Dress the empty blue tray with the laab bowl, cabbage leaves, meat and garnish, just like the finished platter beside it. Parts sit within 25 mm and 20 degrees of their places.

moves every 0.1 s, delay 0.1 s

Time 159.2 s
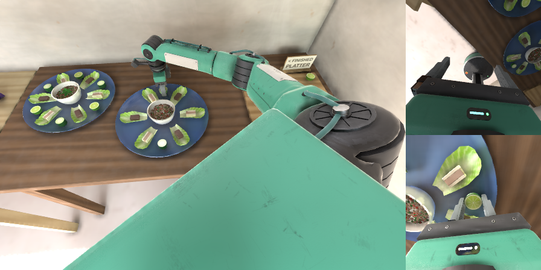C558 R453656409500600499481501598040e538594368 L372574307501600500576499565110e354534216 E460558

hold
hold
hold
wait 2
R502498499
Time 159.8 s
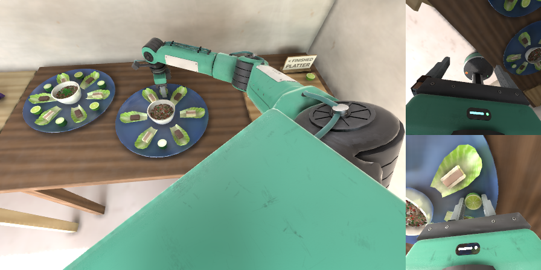C558 R454658409500600500481500598040e538595368 L372574307501600500576499565110e354534216 E460558

hold
hold
hold
R500499499500500500513
hold
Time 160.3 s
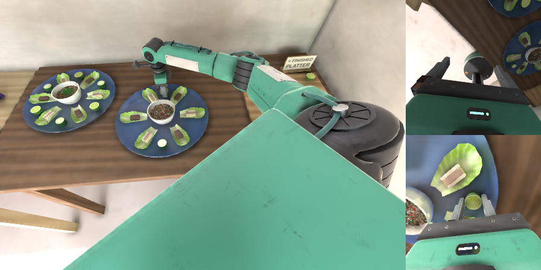C558 R454658409500600500481500598040e538595368 L372574307501600500576499565110e354534216 E460558

hold
hold
R501492499
R501480499
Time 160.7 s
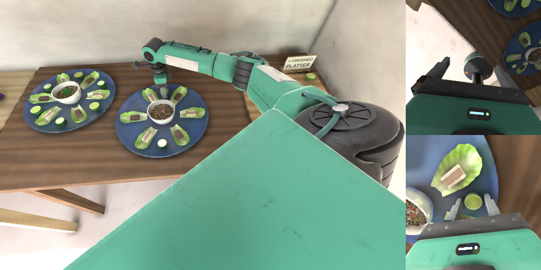C558 R454658409500600500481500598053e538595368 L372574307501600500576499565110e354534216 E460558

R507467501
R519457503
R536461506500501500497
R552477510
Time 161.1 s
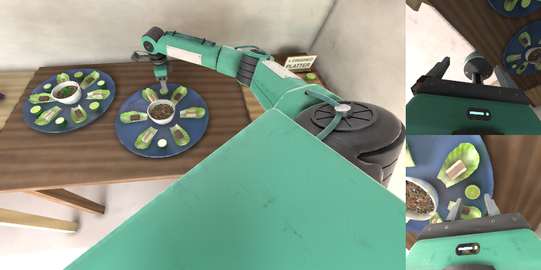C558 R457645409500600500481500598053e543591370 L372574307501600500576499565110e354534216 E460558

R563491512500501500497e551491499
R566497513e553489496
R566499513500501500500
R564499512499502500500
